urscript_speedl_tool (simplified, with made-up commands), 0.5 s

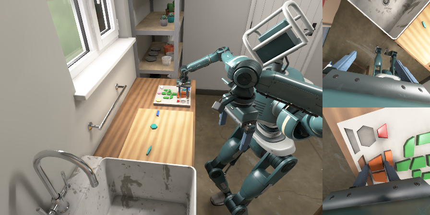R 157 836 1357, 1 100 0, -99 1 16, 47. L 217 436 461, 0 100 0, -27 0 96, 110. Base. Camera 887, -2 58 81, 100 3 0

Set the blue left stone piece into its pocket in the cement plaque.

right: speedl(in_tool([0.066, 0.045, -0.041, 0.00, 0.00, -0.02]), a=5)
right: rq_move(146)
left: speedl(in_tool([0.000, 0.000, 0.000, 0.00, 0.00, 0.00]), a=5)
left: rq_move(0)
set_base([0.000, 0.000, 0.000])
